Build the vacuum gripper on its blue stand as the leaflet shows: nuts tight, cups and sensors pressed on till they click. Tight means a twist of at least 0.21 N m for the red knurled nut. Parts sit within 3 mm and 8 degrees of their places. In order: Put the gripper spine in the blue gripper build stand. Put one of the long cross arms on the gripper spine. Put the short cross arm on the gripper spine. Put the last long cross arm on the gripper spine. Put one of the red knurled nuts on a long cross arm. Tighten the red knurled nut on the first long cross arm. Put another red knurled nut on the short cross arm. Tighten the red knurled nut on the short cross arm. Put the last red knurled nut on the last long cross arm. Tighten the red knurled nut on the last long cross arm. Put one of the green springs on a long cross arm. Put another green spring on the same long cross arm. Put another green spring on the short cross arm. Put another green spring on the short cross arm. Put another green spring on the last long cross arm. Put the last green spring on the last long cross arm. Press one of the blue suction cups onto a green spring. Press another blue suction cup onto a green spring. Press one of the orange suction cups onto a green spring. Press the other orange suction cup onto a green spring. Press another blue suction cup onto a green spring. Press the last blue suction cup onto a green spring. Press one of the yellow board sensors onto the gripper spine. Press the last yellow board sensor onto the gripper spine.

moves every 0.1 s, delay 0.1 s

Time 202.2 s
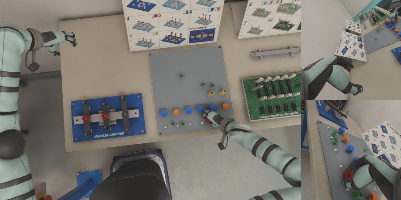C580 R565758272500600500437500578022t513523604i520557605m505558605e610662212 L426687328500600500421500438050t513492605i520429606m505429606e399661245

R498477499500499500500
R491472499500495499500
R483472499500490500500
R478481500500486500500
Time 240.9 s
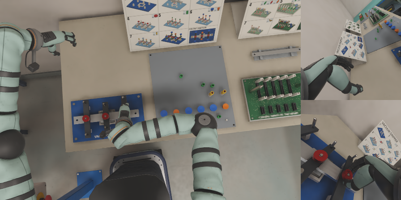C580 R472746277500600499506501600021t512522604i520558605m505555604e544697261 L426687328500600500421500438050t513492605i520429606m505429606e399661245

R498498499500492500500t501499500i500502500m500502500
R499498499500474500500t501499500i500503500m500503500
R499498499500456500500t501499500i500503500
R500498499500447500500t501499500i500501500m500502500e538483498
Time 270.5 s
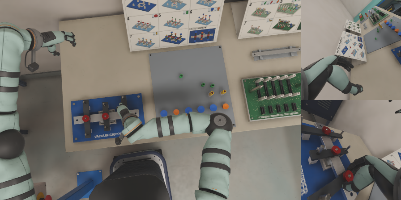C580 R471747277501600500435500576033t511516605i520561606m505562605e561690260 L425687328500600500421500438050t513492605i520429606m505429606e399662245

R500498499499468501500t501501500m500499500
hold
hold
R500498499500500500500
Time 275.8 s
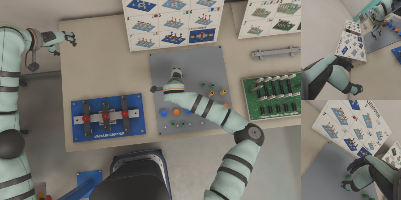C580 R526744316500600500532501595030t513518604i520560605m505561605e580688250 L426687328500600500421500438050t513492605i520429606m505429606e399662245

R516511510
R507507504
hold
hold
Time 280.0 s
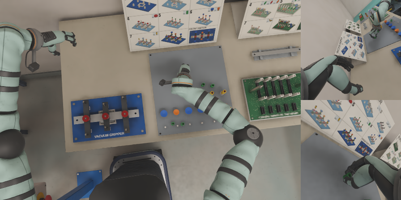C580 R534751322500600500536500593006t513529604i520547605m505549605e580691250 L426687328500600500421500438050t513492605i520429606m505429606e399662245

R461476487500495500500
R454482485499494500500t501507498i499495498m500496499
R451485484499493500500t500506499i499496499m500497499
R452485485500493500500
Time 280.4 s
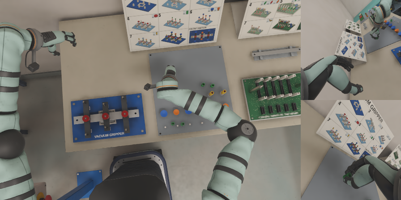C580 R515742316500600500528500596006t513529604i520547605m506548605e574689254 L426687328500600500421500438050t513492605i520429606m505429606e399662245

R452486484500494500500
R453486484500494500500e469496514
R452485484500493500500
R452485484500493500500
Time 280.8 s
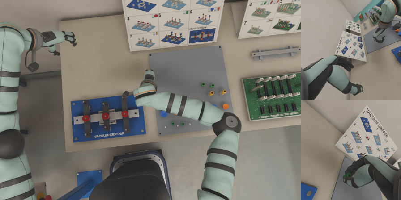C580 R494736310500600500518500598006t513529604i520547606m506548605e562689260 L425687328500600500421500438050t513492605i520429606m505429606e399662245

R452487484500493501500
R452490484500493501500t501508498
R451493484500493500500t501509497i499495498m499497498
R451496484500493500500t501510497m499496498
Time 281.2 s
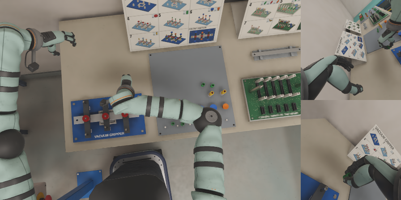C580 R472732303500600500507500600006t513529604i520547606m506548605e546688264 L425687328500600500421500438050t513492605i520429606m505429606e399662245

R452498484500493501500t501509497
R452498484500493501500
R452498483500493500500
R452498484501493501500
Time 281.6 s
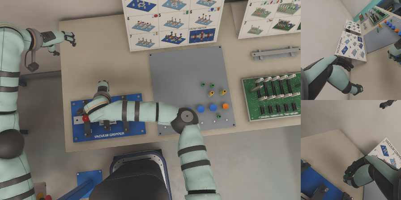C580 R447731296501600499495501600005t513530604i520547605m505548604e523688263 L425687328500600500421500438050t513492605i520429606m505429606e399662245

R453499485501493501500
R456499485500494501500
R468503488501495501500
R482508493501497501500
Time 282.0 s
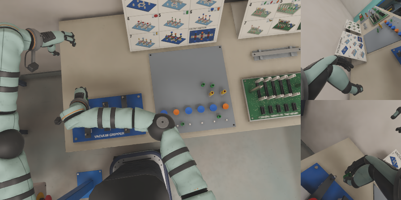C580 R429732290501600499487501599005t513530604i520547605m505548604e509687259 L425687328500600500421500438050t513492605i520429606m505429606e399662245

R493506497
Rt501507498m500497499
Rt501505498i499496498m500498499
hold
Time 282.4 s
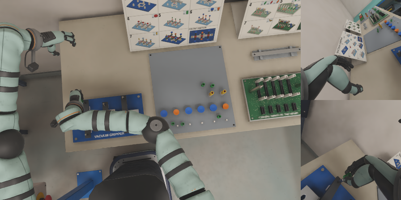C580 R426734289500600500485500599006t513529604i520547605m505548605e504688256 L425687328500600500421500438050t513492605i520429606m505429606e399662245

Ri499497499
hold
R502499499
R503499500
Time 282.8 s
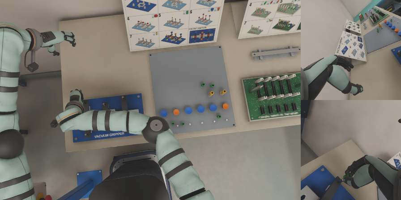C580 R426734289500600500485500599006t513529604i520547605m505548604e504688256 L425687328500600500421500438050t513492605i520429606m505429606e399662245

hold
R502498499
hold
hold
R502499498
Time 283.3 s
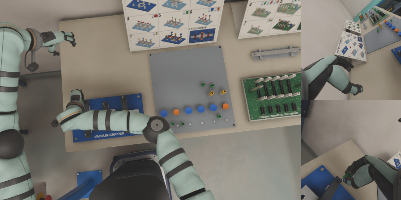C580 R426734290500600500485500599006t513529604i520547605m505548604e505688256 L425687328500600500421500438050t513492605i520429606m505429606e399662245

R502500498
R502500498500499500500
R503501497e501498501
R503503498t500505499i499496499m500498500
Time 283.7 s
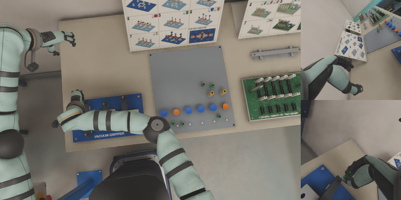C580 R427735289500600500484500599006t513529604i520547605m505548604e505689256 L425687328500600500421500438050t513492605i520429606m505429606e399662245

R501505499
R501509499
R501510499
R501510498
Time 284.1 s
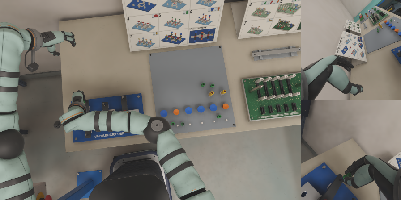C580 R427739289500600500484500599006t513529604i520547606m505548605e505689256 L425687328500600500421500438050t513492605i520429606m505429606e399662245

R502511498
R502509499
R501506499
R501503498
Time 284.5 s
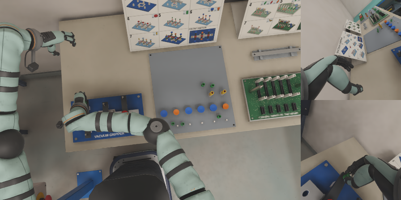C580 R427744289500600500484500599006t512529604i520547606m505548605e505692255 L425687328500600500421500438050t513492605i520429606m505429606e399662245

hold
R501498499
hold
Rt500504499i500497499
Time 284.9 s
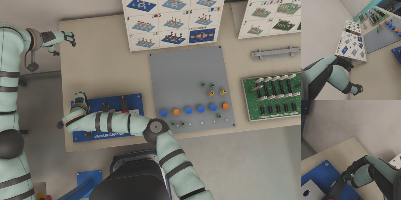C580 R427745289500600500484500599006t512529604i520547606m505548605e505693255 L425687328500600500421500438050t513492605i520429606m505429606e399662245

Rt500501500i500499500m500499500
R501497499t500499500i500501500m500501500
Rt500499500i500502500m500502500
R501496499t500498500i500502500m500502500
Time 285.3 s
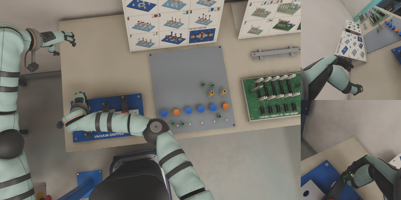C580 R427744289500600500484500599009t512527604i520548606m505550605e505692255 L425687328500600500421500438050t513492605i520429606m505429606e399662245

R502487499t500498500i500503500m500503500
R504478498500499500500t500494500i499507500m500506500
R511475496500495500500t501494500i500509500m500507500
R521476495500490500500
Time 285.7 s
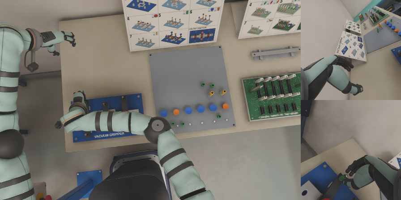C580 R428738289500600500482500598017t512524604i520553606m505554605e506691256 L425687328500600500421500438050t513492605i520429606m505429606e399662245

R529485494500485500500i500503500
R534494493499482500500e545500513
R536498492499482500500e547500510
R536499491499482499500
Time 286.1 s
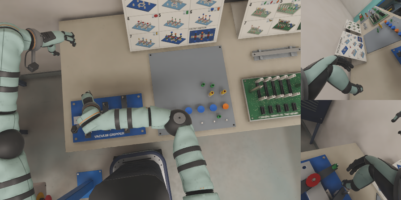C580 R442733286500600500457500590025t513521604i520558606m505558605e528689263 L425687328500600500421500438050t513492605i520429606m505429606e399662245

R535499491500481499500m501500500
R535499492500481500500
R535500492499481500500
R536500492499481499500
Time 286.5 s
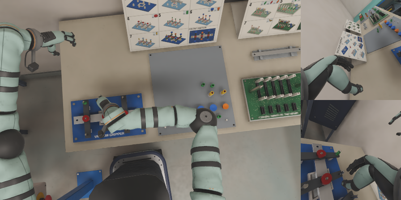C580 R455733283500600501436499577025t513520604i520558606m506558605e543690263 L425687328500600500421500438050t513492605i520429606m505429606e399662245

R535499492499482499500
R535500492499482500500
R535502492499481500500
R535504491500481500500
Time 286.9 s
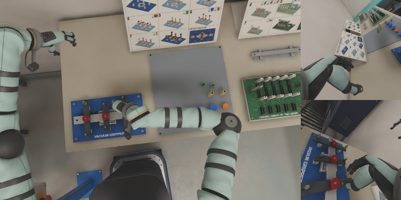C580 R471734279500600500417500556025t513520604i520558606m506558605e562689260 L425687328500600500421500438050t513492605i520429606m505429606e399662245

R534505492500482500500
R534507492499482500500
R535508492499481500500
R535507492499481499500
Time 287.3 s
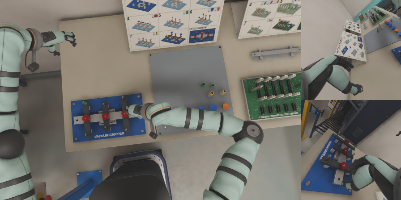C580 R488737275499600500404499526025t513520604i520558606m506558605e581685251 L426687328500600500421500438050t513492605i520429606m505429606e399662245

R534507492500481499500
R534508491500481500500
R534507492499482500500
R534507492499482500500
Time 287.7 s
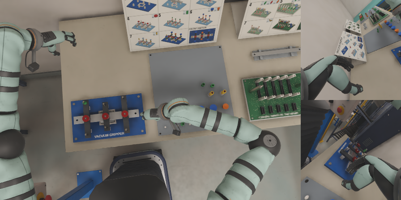C580 R503740272500600500400500498025t513520604i520558606m506558605e591683243 L426687328500600500421500438050t513492605i520429606m505429606e399662245

R534507492500481500500
R534507492500481499500
R532508492499482499500
R529508493499485500500
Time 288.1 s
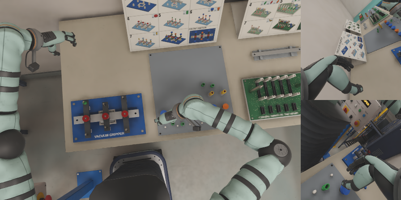C580 R518744269500600500405500470025t513520604i520558606m506558605e597682237 L426687328500600500421500438050t513492605i520429606m505429606e399662245

R520510495500489500500
R511511497500494499500
R505507498500497499500
hold
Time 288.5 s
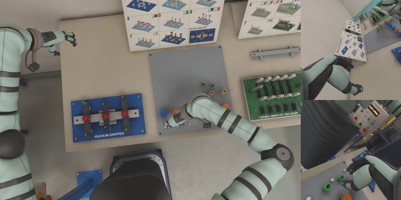C580 R525749268499600500409500460025t513520604i520558606m506558605e598684235 L426687328500600500421500438050t513492605i520429606m505429606e399662245

hold
hold
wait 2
R498499499
hold
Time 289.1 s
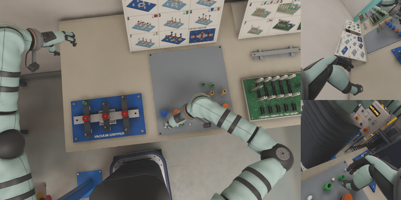C580 R524749268500600500409500459025t513520604i520558606m506558605e598684235 L426687328500600500421500438050t513492605i520429606m505429606e399662245

hold
R499498498
hold
R499500499
R499506499
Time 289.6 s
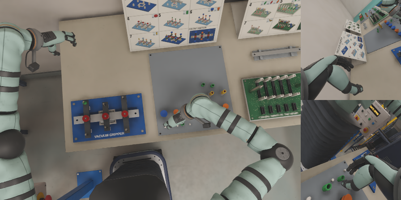C580 R524749267500600500409500459025t513520604i520558606m506558605e598684235 L426687328500600500421500438050t513492605i520429606m505429606e399662245

R499512498
R499514498
R499513499
R499507499500500499500
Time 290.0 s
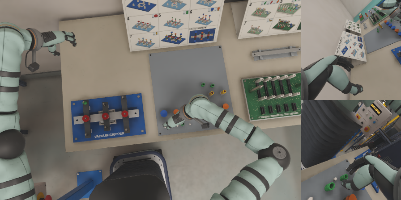C580 R524754267500600500409500459025t513520604i520558606m506558605e597687235 L426687328500600500421500438050t513492605i520429606m505429606e399662245

hold
hold
Rt500503500i500496500m500497500
Rt500505500i500494500m500494500
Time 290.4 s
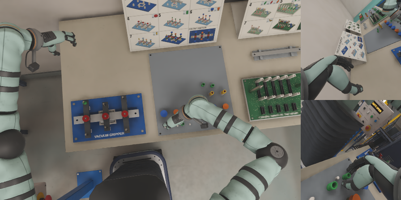C580 R524756267500600500409500459025t513520604i520558606m506558605e596688235 L426687328500600500421500438050t513492605i520429606m505429606e399662245

Ri500494500
Rt500504500i500493500m500494500
Rt500504500i500494500m500494500
Rt500504500
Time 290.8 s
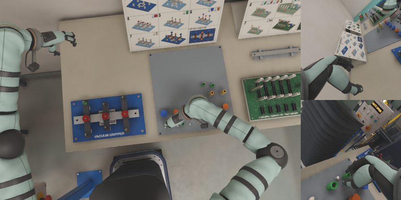C580 R524756267500600500409500459012t513526604i520550606m506551606e596688235 L426687328500600500421500438050t513492605i520429606m505429606e399662245

Rt500502500
Rt500503499i500496499m499498499
Rt501508498i499494498m499497498
R500499499t501511496i499493497m499496497
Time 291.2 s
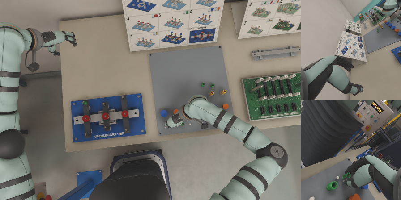C580 R524756267500600500409500459008t513527604i520548606m505547605e596688235 L426687328500600500421500438050t513492605i520429606m505429606e399662245

Rm500497498
Rt502511497i498492497m500496499
Rt502510497
hold
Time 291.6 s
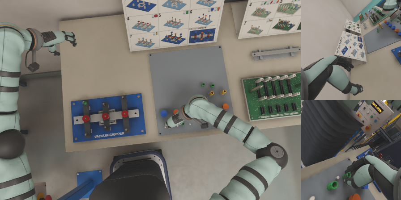C580 R524756267500600500409500459005t512529604i521547606m505546605e596688235 L426687328500600500421500438050t513492605i520429606m505429606e399662245

Rm500497499
R499497499
R499489499
R498479498
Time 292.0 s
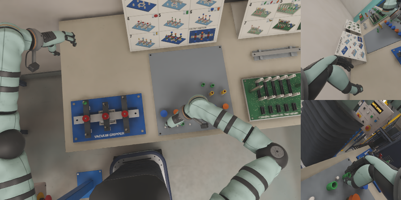C580 R524755267501600500409500460005t512529604i520547606m505546605e596688235 L426687328500600500421500438050t513492605i520429606m505429606e399662245

R490470497500499500500
R479466496500497500500
R467471495500494500500
R457478493499493500500
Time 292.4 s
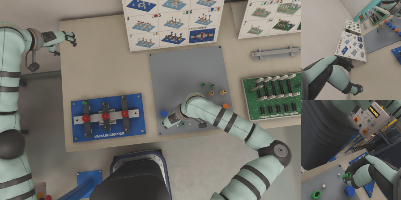C580 R517743266501600500410501456005t512529604i520547606m505546605e596683237 L426687328500600500421500438050t513492605i520429606m505429606e399662245

R453482492499493500500
R452483492500493501500
R452484492500492501500
R453485492500492501500t503510497i498491497
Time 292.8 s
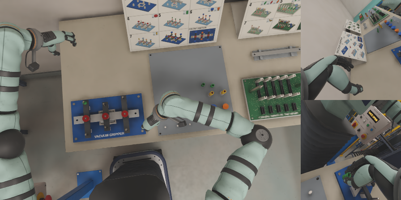C580 R497735264501600499416500446005t512529604i520547606m505546605e583684249 L426687328500600500421500438050t513492605i520429606m505429606e399662245

R452489492501493500500
R451493492501492500500e454500521
R451496492500492501500
R451498492500493501500
